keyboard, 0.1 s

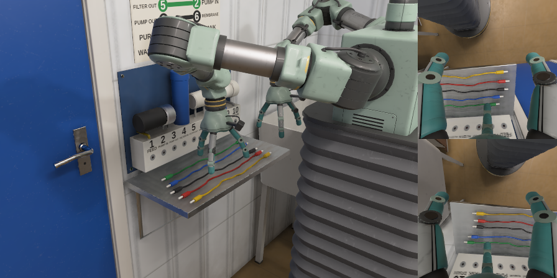R 247 482 1258, 8 100 -6, -91 5 -42, 142, tips 0 -82 147, 71 41 147, -71 41 147. L 27 482 1004, 7 100 -7, -29 -4 -96, 142, tips 0 82 147, 71 -41 147, -71 -41 147. Base. Camera 628, 0 39 92, 100 1 0

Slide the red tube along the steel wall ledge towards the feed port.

R> a4 f17 s1 e1 L> a3 f17 q1
